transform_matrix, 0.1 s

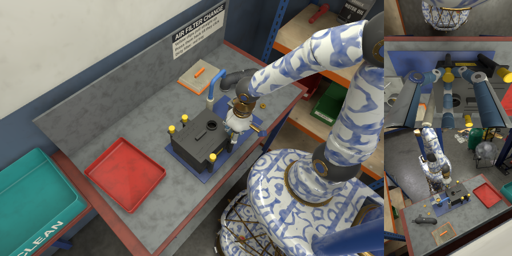R 348 23 971, 0 0 -100, 50 87 0, 14, tips 0 -15 147, 13 8 146, -13 7 147. Base. Camera 160 459 1725, 36 -39 -85, -73 -69 1
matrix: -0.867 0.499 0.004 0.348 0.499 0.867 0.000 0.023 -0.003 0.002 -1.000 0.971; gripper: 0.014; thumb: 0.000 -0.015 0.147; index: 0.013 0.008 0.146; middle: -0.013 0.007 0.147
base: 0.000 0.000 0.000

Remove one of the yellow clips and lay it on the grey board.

matrix: -0.867 0.499 0.005 0.349 0.499 0.867 0.005 0.024 -0.002 0.006 -1.000 0.985; gripper: 0.000; thumb: 0.000 0.001 0.139; index: -0.004 -0.002 0.136; middle: 0.005 -0.003 0.135
